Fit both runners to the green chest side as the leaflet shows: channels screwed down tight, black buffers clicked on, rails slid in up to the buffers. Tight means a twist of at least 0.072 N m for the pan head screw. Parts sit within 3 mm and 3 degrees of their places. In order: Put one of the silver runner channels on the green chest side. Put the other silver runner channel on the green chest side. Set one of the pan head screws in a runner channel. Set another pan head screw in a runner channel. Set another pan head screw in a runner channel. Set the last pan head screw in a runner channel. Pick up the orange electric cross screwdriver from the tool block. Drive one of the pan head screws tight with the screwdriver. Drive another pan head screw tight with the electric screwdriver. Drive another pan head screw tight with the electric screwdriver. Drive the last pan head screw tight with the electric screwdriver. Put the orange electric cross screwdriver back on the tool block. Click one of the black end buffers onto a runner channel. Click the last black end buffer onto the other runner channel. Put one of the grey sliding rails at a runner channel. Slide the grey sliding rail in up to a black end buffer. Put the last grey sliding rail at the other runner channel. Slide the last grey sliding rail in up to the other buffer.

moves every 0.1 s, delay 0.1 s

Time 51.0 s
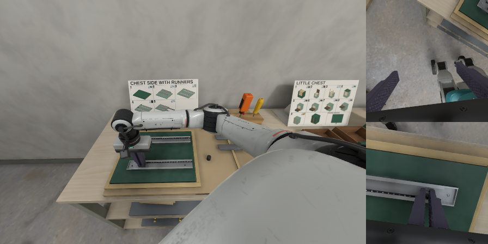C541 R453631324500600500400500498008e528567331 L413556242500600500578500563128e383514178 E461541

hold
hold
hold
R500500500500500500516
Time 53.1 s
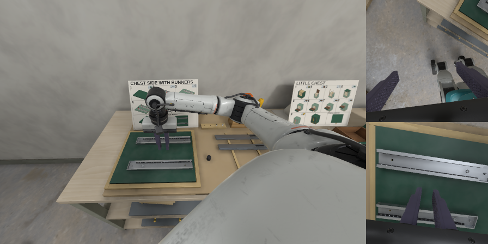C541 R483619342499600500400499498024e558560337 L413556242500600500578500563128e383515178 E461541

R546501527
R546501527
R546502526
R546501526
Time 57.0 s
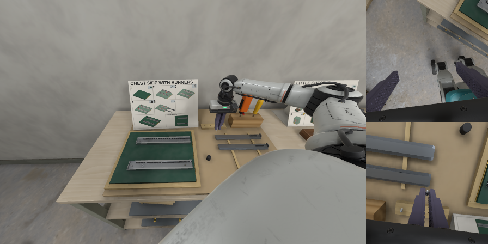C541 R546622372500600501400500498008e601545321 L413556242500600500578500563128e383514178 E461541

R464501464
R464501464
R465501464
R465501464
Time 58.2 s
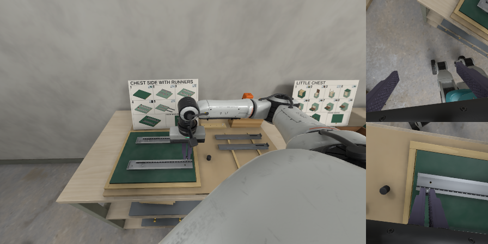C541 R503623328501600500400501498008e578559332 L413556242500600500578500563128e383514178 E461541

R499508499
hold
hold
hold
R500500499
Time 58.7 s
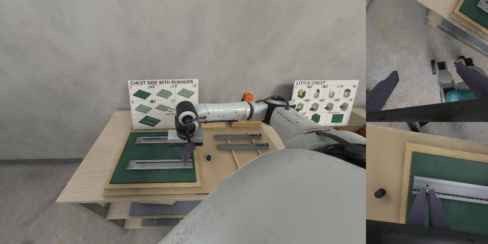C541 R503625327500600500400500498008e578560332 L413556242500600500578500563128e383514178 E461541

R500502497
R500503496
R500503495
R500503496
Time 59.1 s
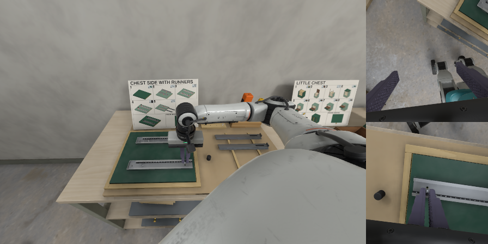C541 R503626326500600500400500498008e578561332 L413556242500600500578500563128e383514178 E461541

R500504498
R500505500
R500505500
R500505500
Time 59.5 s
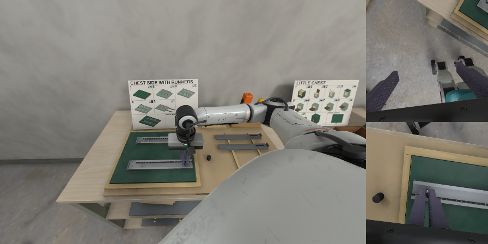C541 R503628325500600500400500498008e578561332 L413556242500600500578500563128e383514178 E461541

R500506500
R500506500
R500500500
hold
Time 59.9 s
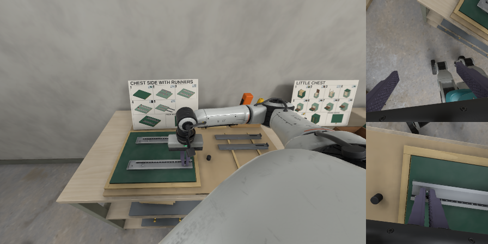C541 R503630325500600500400500498008e578562332 L413556242500600500578500563128e383514178 E461541

hold
hold
hold
hold
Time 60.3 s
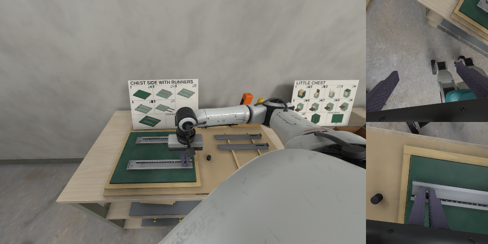C541 R503630325500600500400500498008e578562332 L413556242500600500578500563128e383514178 E461541

hold
R500499500
R500496500
R500495500
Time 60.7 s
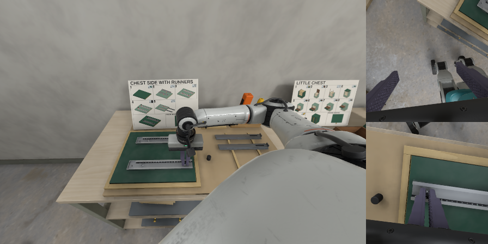C541 R503629325500600500400500498008e578561332 L413556242500600500578500563128e383514178 E461541

hold
R501500500
R501503500
R500505499
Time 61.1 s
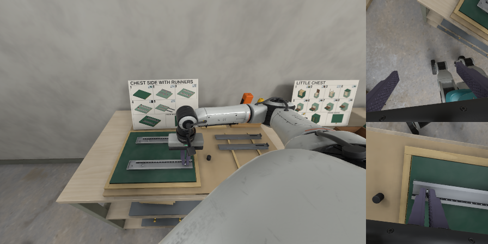C541 R503629325500600500400500498008e578561332 L413556242500600500578500563128e383514178 E461541

R500505499
R500505500
R500506500
R500505500
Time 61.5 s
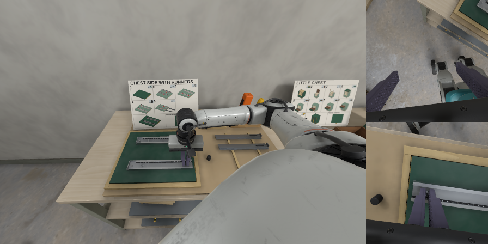C541 R503631325500600500400500498008e578562331 L413556242500600500578500563128e383514178 E461541

R500502500
hold
hold
R500500500500500500516
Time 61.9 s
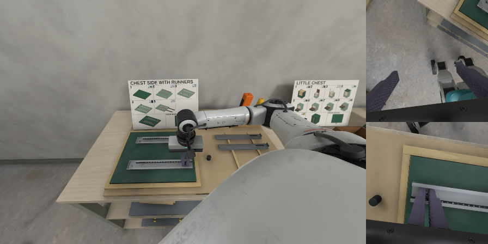C541 R503632325500600500400500498008e578562331 L413556242500600500578500563128e383514178 E461541

hold
hold
hold
hold
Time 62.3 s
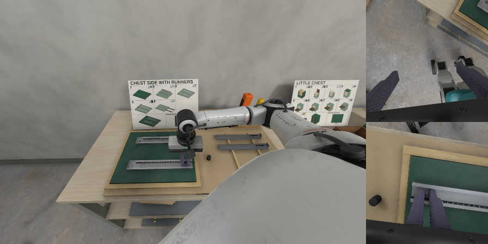C541 R503632325500600500400500498024e578562331 L413556242500600500578500563128e383514178 E461541

hold
R500497500
R500493500
R500485500
R501475501
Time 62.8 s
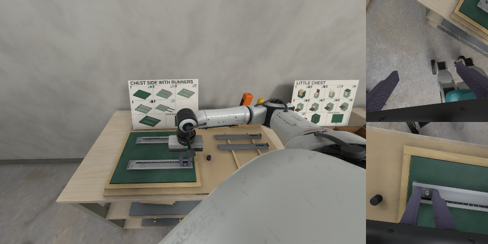C541 R503629325500600500400500498024e578561332 L413556242500600500578500563128e383514178 E461541

R507472506
R518478517
R528487527
R534495532
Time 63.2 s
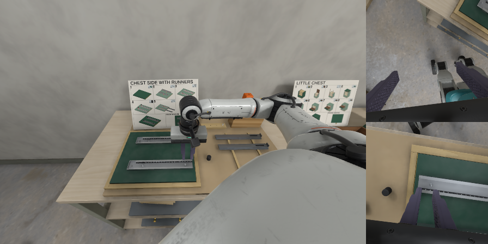C541 R509619330500600500400500498024e586554330 L413556242500600500578500563128e383514178 E461541

R536500534
R536501534
R537502534
R537502535
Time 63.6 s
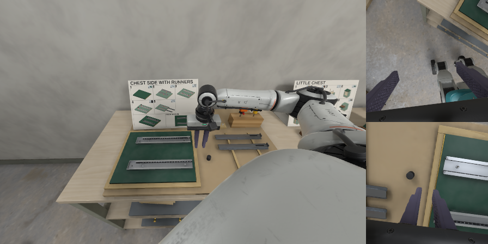C541 R527619347500600499400500498024e598547324 L413556242500600500578500563128e383514178 E461541

R536501535
R536501534
R537501534
R537501534
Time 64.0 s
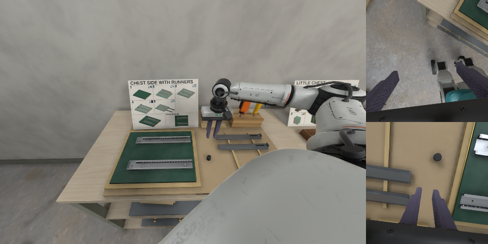C541 R541619361500600499400500498024e604543319 L413556242500600500578500563128e383514178 E461541

R536501535
R536502535
R534503534
R530506535
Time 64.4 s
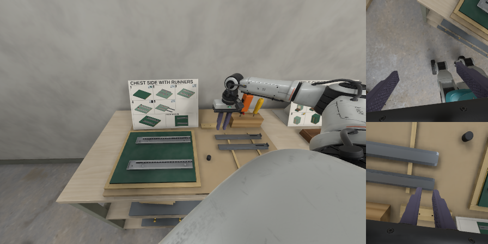C541 R557620377499600499400499498024e604542319 L413556242500600500578500563128e383514178 E461541

R522510535
R511515534
R503519530
R499519522
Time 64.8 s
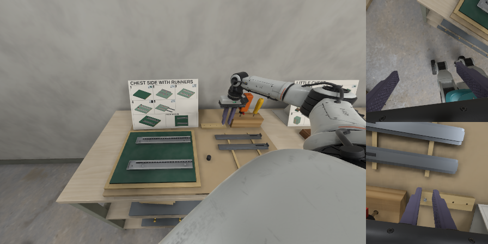C541 R565625391499600499400499498024e595549325 L413556242500600500578500563128e383514178 E461541

R498517514
R499514506
R499509501
hold
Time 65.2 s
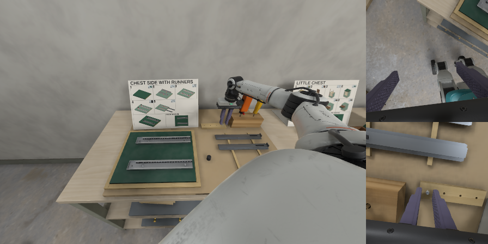C541 R565632396500600499400500498024e591553327 L413556242500600500578500563128e383514178 E461541

R499500500501500500500
R500500500
hold
R500500500500500500476
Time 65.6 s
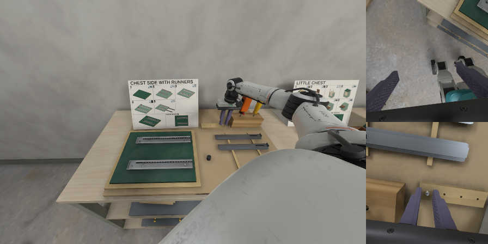C541 R565633396500600500400500498024e592552327 L413556242500600500578500563128e383514178 E461541

hold
hold
hold
hold
hold
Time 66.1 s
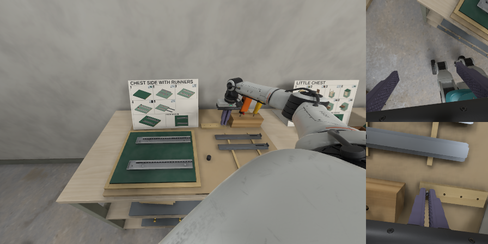C541 R565632396500600500400500498008e592552327 L413556242500600500578500563128e383514178 E461541

R500498500
R500493500
R500486497
R500480490
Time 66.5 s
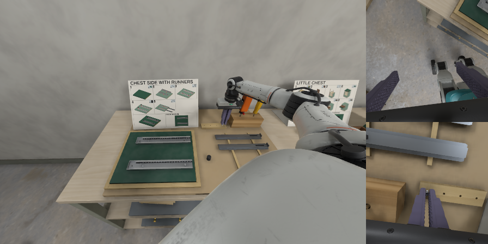C541 R565629396500600500400500498008e593551326 L413556242500600500578500563128e383514178 E461541

R498479479
R494484465
R484490462
R469496469
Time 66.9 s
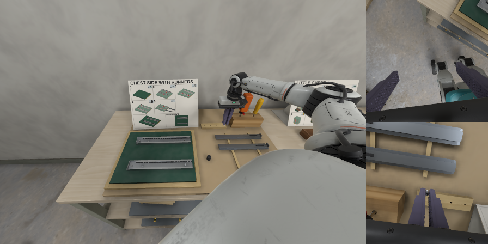C541 R562622383500600501400500498008e603544320 L413556242500600500578500563128e383514179 E461541

R457499479
R452500485e484508513
R451501487e481509514
R451500488e478513514
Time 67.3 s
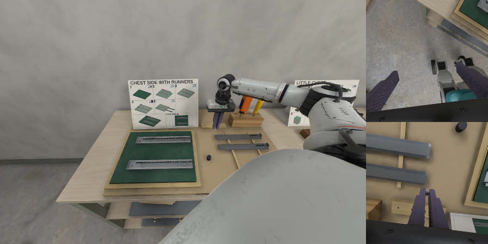C541 R541621375500600500400500498008e597547325 L413555242500600500578500563128e383514178 E461541

R452501487
R452501487
R451500488
R451500487
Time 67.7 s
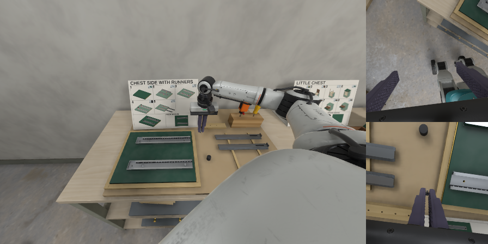C541 R517622369500600500400500498008e584554331 L413556242500600500578500563128e383514178 E461541

R455501488
R462502490500500501500
R472505493
R487509496
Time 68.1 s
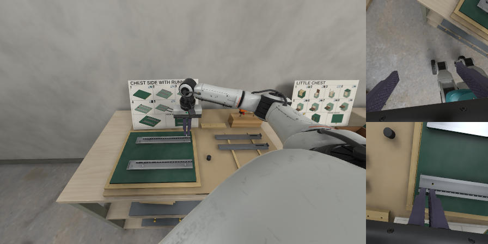C541 R503623365500600500400500498008e572558335 L413556242500600500578500563128e383514178 E461541

R497509499
hold
hold
hold
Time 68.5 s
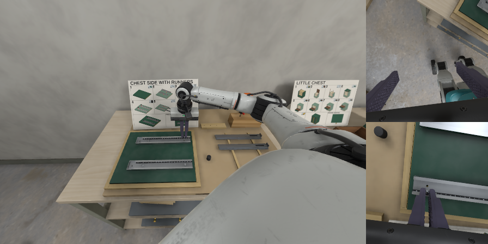C541 R502625365499600500400499498008e571559335 L413556242500600500578500563128e383514178 E461541

R500500499
R501502497
R501503496
R500503496
R500503496
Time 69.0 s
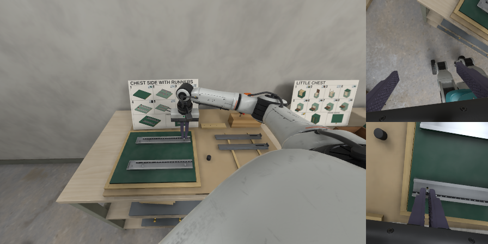C541 R502626363500600500400500498008e572559334 L413556242500600500578500563128e383514178 E461541

R500504497
R500505499
R500506500
R500506500
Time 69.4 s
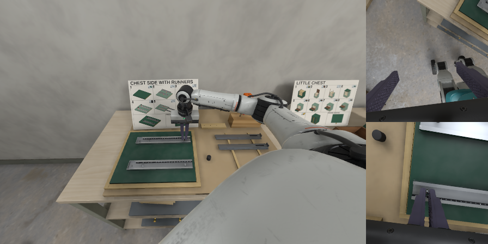C541 R502628362500600500400500498008e572560334 L413556242500600500578500563128e383514178 E461541

R500505500
R500505500
R500506500
R500505500
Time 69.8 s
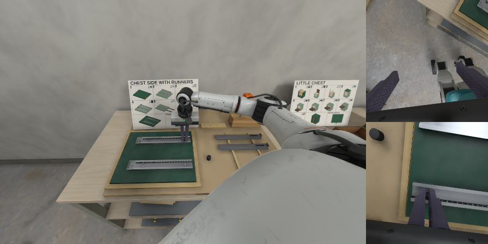C541 R502631362500600500400500498008e572561334 L413556242500600500578500563128e383514178 E461541

hold
hold
R500500500500500499540
R500500500500500499540
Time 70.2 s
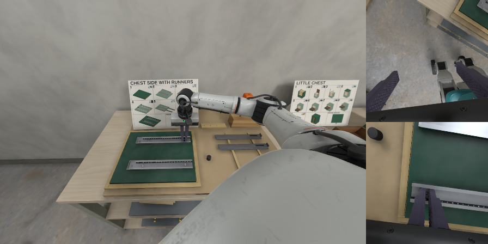C541 R502632362500600500400500498011e572561334 L413556242500600500578500563128e383514178 E461541

R500500500500500500540
R500500500500500500540
R500500500500500500532
hold
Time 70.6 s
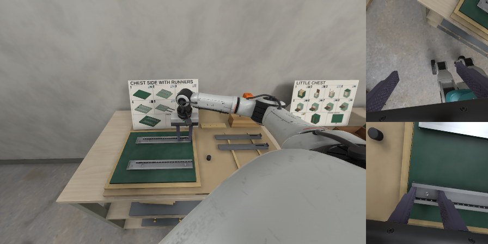C541 R502632362500600500400500498048e572561334 L413556242500600500578500563128e383514178 E461541

hold
hold
hold
R500497500
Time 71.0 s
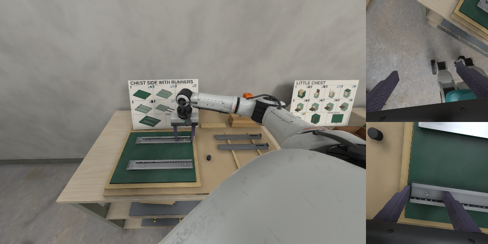C541 R502631362500600500400500498076e572561334 L413556242500600500578500563128e383514178 E461541

R501492500
R501482500
R501472500500501500500
R507468502500505500500
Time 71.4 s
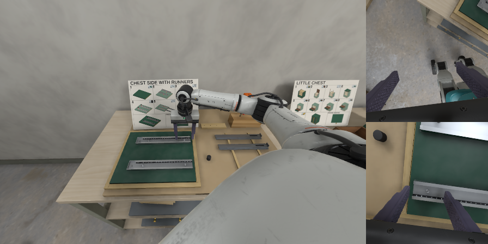C541 R503624362500600500400500498076e572558334 L413556242500600500578500563128e383514178 E461541

R517470505500510500500
R525476506499514500500
R529482507499516500500
R529485507500517500500
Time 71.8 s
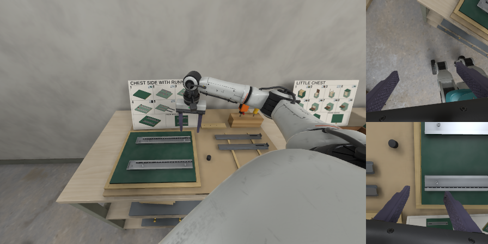C541 R512613365500600500402500518076e580553333 L413556242500600500578500563128e383514178 E461541

R529486507500517500500
R529486507499517500500
R530486507500517499500
R530486507500517499500
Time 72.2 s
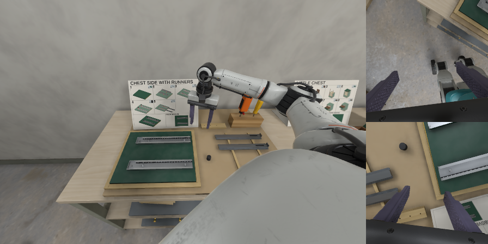C541 R526606368500600500410500544076e589548329 L413556242500600500578500563128e383514178 E461541

R529485507500517500500
R529485507500517500500
R529486507500517500500
R529486507499517500500
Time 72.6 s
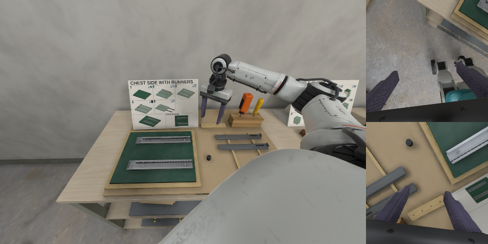C541 R540599372500600500427500568076e597544325 L413556242500600500578500563128e383514178 E461541

R529486507499517500500
R529486507500516500500
R529485508500517499500
R529485509500517499500
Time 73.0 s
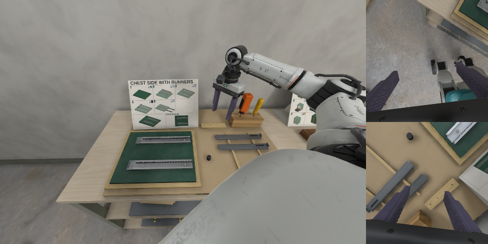C541 R552593375500600500445500583076e602540321 L413556242500600500578500563128e383514178 E461541

R529486512500517500500
R529487515500517500500
R528488520500516499500
R528489526500516499500
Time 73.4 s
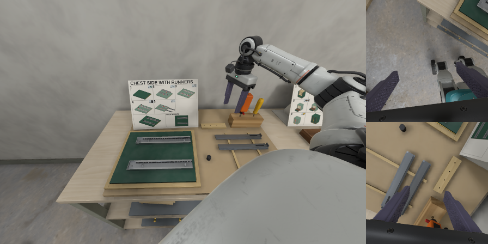C541 R565587382500600499468500595076e603539320 L413556242500600500578500563128e383514178 E461541

R526490533501516500500
R525491535501515499500
R521493533501513499500
R515495526501510499500
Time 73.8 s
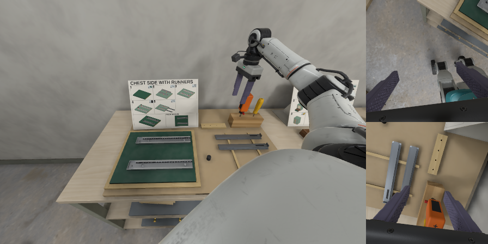C541 R576583396499600499491501600076e594541327 L413556242500600500578500563128e383514178 E461541

R510496517501506499500
R505498509501503499500
hold
R501500501
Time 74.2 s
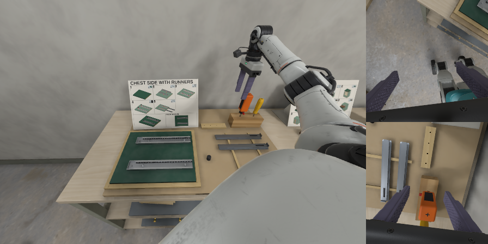C541 R578582400499600500498500600076e589540330 L413556242500600500578500563128e383514178 E461541

hold
hold
R502503501
R505507501
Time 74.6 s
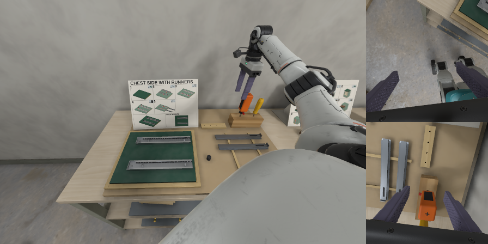C541 R579582401500600500497500600076e589540330 L413556242500600500578500563128e383514178 E461541

R510514502
R517522504
R522528505
R524531506
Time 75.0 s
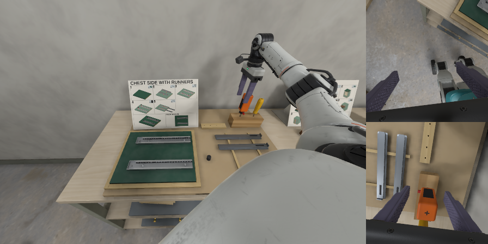C541 R586592402500600500497500600076e591542329 L413556242500600500578500563128e383514178 E461541

R519531505
R511530503
R505524502
R502516501
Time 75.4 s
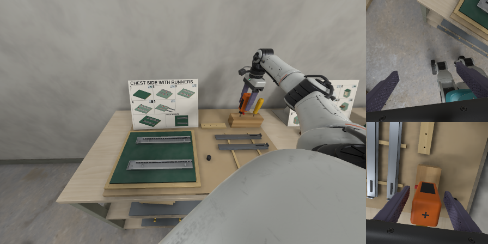C541 R592605404500600500497500600076e591545329 L413556242500600500578500563128e383514178 E461541

R500509500
R500503500
hold
hold
R500500500500500500460
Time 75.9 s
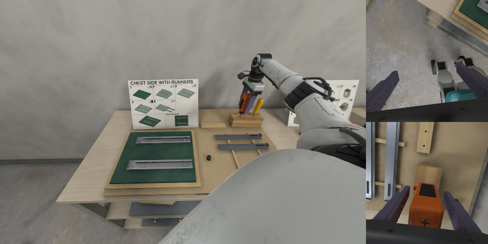C541 R592607404500600500497500600076e591545329 L413556242500600500578500563128e383514178 E461541

R500500500500500500460
R500500500500500500460
hold
R500500500500500500460
R500500500500500500460
R500500500500500500490
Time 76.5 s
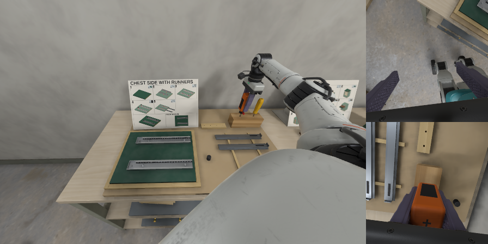C541 R592607403500600500497500600042e591545329 L413556242500600500578500563128e383514178 E461541

R500496500500500500490
R500491500500500500490
R500481500
R499471500
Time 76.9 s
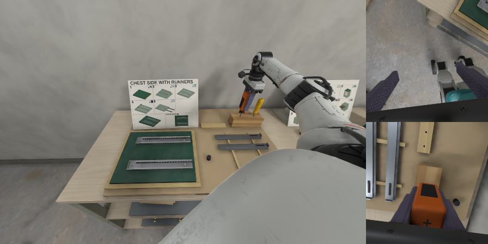C541 R592603403500600500497500600042e591544329 L413556242500600500578500563128e383514178 E461541

R499466500
R499463500
R500464495
R500468486
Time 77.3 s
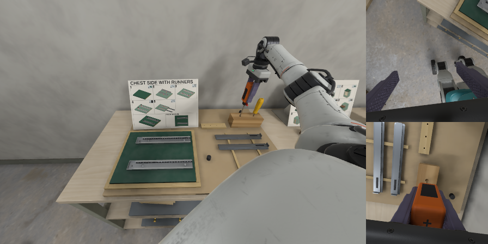C541 R592587403500600500497500600042e589539330 L413556242500600500578500563128e383514178 E461541

R498478475
R493491465
R483500462
R466504470
